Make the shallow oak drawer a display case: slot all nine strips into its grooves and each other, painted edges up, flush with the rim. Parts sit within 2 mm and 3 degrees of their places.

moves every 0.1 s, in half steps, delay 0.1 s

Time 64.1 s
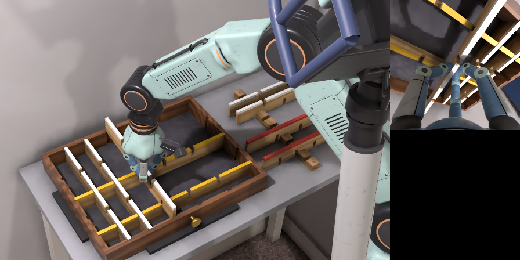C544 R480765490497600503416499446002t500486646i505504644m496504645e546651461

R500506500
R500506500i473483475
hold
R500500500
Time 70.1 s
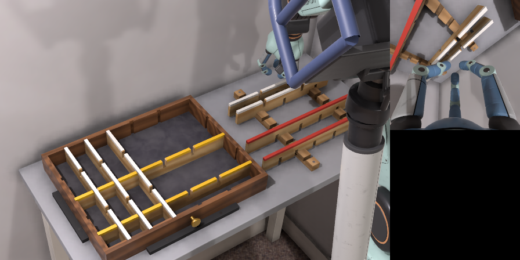C544 R562752571493597525430478568020t500482646i515509646m484509646e583644481

R561548548472526496500
R544550535472520494500
R531548523476514495500
R517530513487508496500
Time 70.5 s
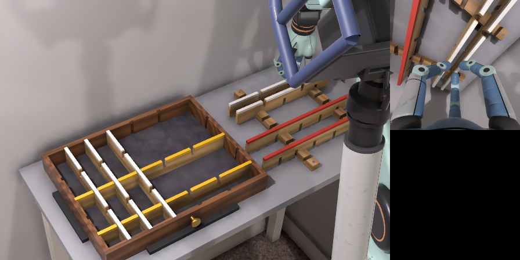C544 R575764580499600502445498583020t500482646i515509646m484509646e586663501

R507510504494502498500
hold
R498500499
R498504501
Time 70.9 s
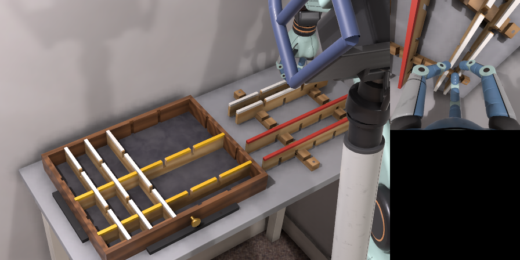C544 R576765581500600499446501584020t500482646i515509646m484509646e587665503

R500522500
R501538498
R500540500
R500530500t500504500i496498500m504498500
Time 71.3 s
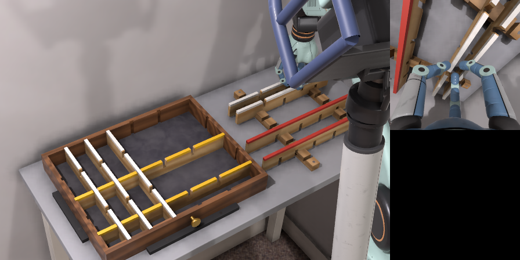C544 R576770581500600499445501584020t500482646i515509646m484509646e586667504

R500518500
R500510500i496498500m504498500
Rt500504500i496497500m504497500
Rt500499500i496497500m504497500
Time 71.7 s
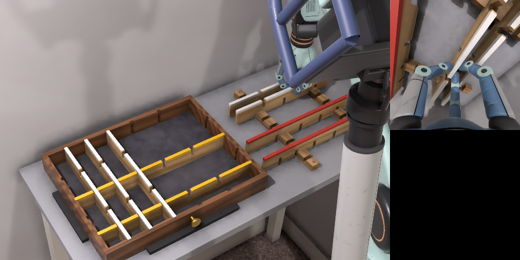C544 R576774581500600500445500584012t500485646i511507647m488507647e586669505

Ri501500500m504497500
Rm505496500
Rm505496500
Ri498499500m502498499
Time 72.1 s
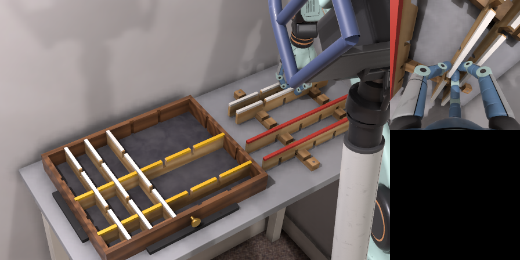C544 R576774581500600500445500584010t500483647i512507647m492505648e586669505

Rt500512495i485491492m514491490
Rt500522488i474485481m525485478
R500498500t500528483i470482473m530481470
R500490500t500526483
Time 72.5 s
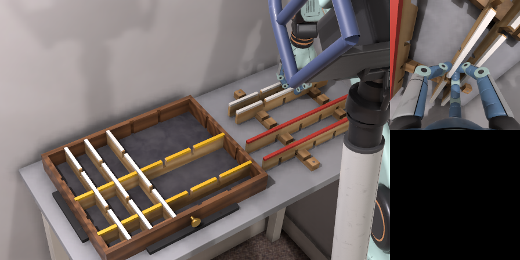C544 R576774581500600500445500584003t500486646i506504644m496504645e586669505

R500478500t500526483
R500464500
R500454500
R500444500
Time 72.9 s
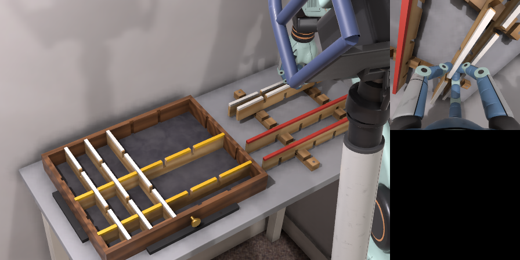C544 R576768581500600500445500584002t500486645i506504644m496504645e586667504

R497444497
R487460488500506500500
R475478477500514500500
R463486463500522500500
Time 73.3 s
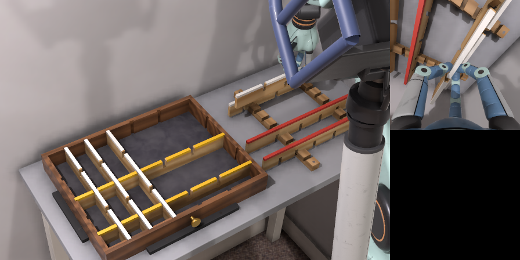C544 R574758578500600500450500586002t500486645i506504644m496504645e586660499

R449486451500528500500
R433488436500536500500
R423490425500542500500
R418490421499546502500
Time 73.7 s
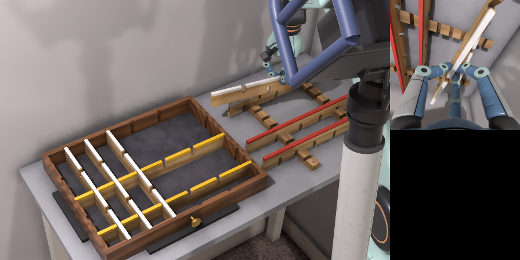C544 R560756565501600501474499597002t500486645i506504644m496504645e580652489

R418492421499546502500
R420494422500544500500
R417496419500546500500
R418498421499546502500
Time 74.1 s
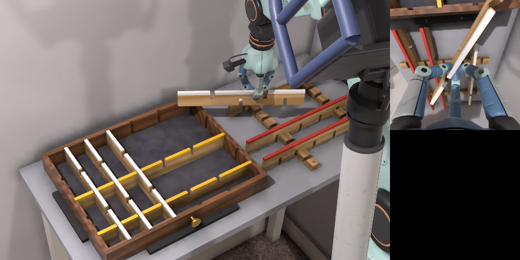C544 R544754549501600502504498600002t500486645i506504644m496504645e576647481

R420500422499546502500
R418502421499546502500
R420504422499546502500
R418506421499546502500
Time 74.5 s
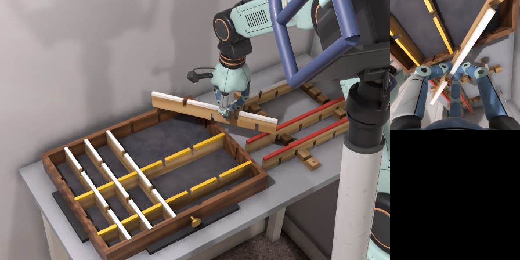C544 R526755532501600502538498592002t500486645i506504644m496504645e570643473

R418508421499546502500
R418510421499546502500
R422510422499546504500t500525484
R430512431499540504500
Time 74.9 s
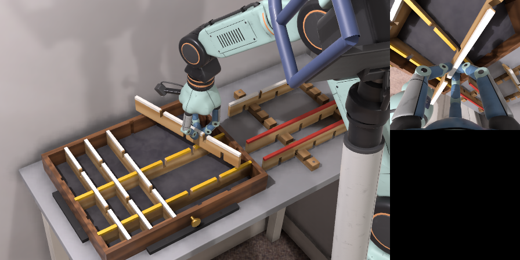C544 R506757512500600502571498571002t500486645i506504644m496504645e562644466

R443514445499532502500
R457514461499524502500
R468512472499518502500
R484506483
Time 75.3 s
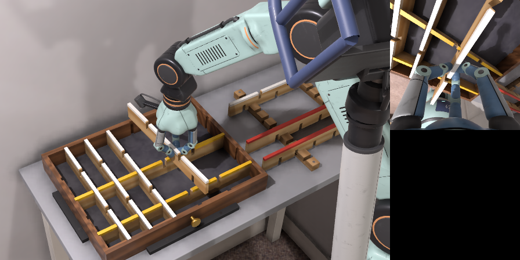C544 R496760502500600502583499555002t500486645i506504644m496504645e556646463

R497502495
hold
hold
R502506499499504502500
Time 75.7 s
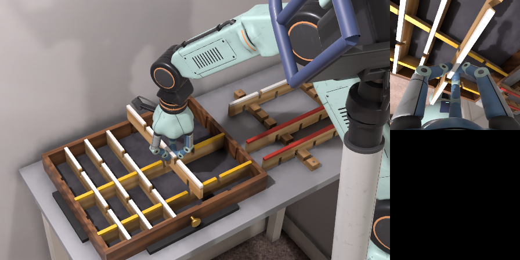C544 R496760501500600502584499555002t500486645i506504644m496504645e556646463

R505512497501506504500
R504514499
R502514501
R500516500
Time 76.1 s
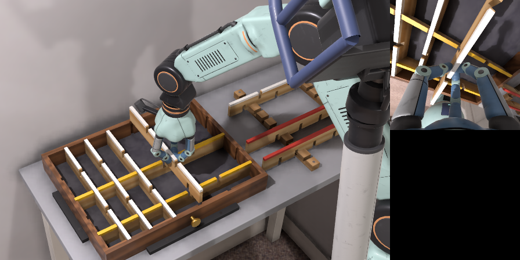C544 R496762501498600502585501553002t500486645i506504644m496504645e556646463

R500514500
R501508498
R503504497
R503504497
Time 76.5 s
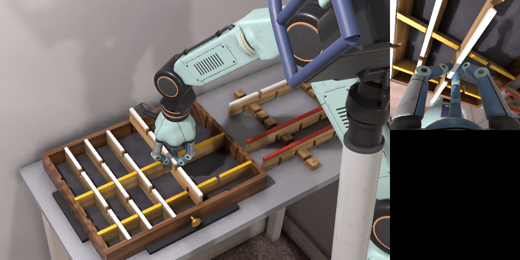C544 R496765501498600503585501553002t500486645i506504644m496504645e555647464

R501504498
R501506498
R500506500
hold
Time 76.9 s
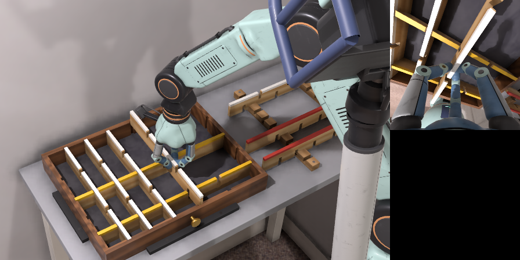C544 R496766500498600503585501553002t500486645i506504644m496504645e555647464

hold
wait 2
R500502500
R500506500
R499508502
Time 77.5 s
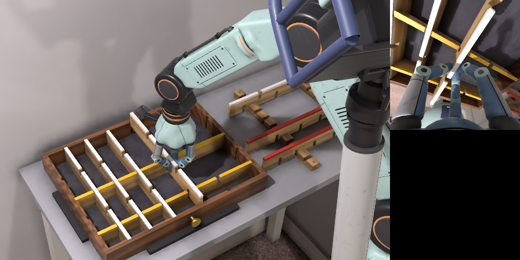C544 R496767500498600502585501553002t500486645i506504644m496504645e555647464

R497508503
R496506505
R499508504
R499510504i472483475
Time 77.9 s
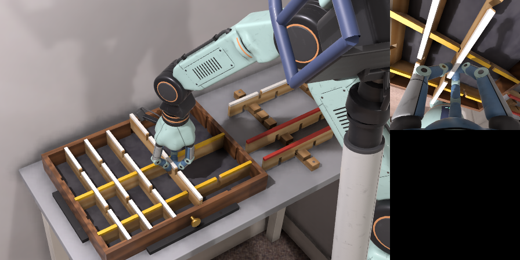C544 R496769501498600502585501553002t500486645i506504644m496504645e554648465

R497512503
R498510501
R500508500
R502506499
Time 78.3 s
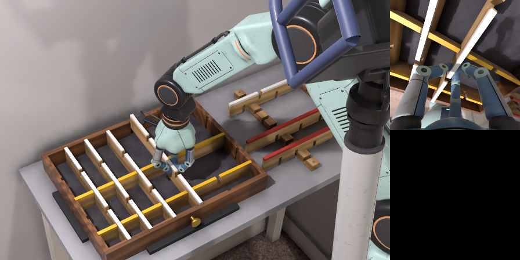C544 R496771501498600502585501553002t500486645i506504644m496504645e553649466

R501506498
R501506498
R500506500
R500506500
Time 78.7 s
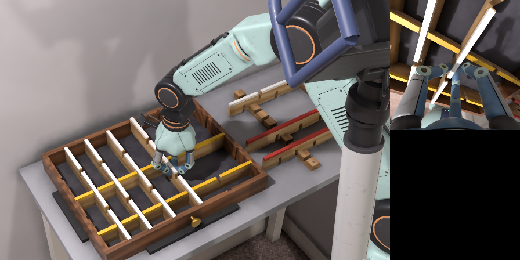C544 R496772500498600503585501553002t500486645i506504644m496504645e552650466

R499508502
R499512502
R499512502
R500508500t500520489i478487482m523485480
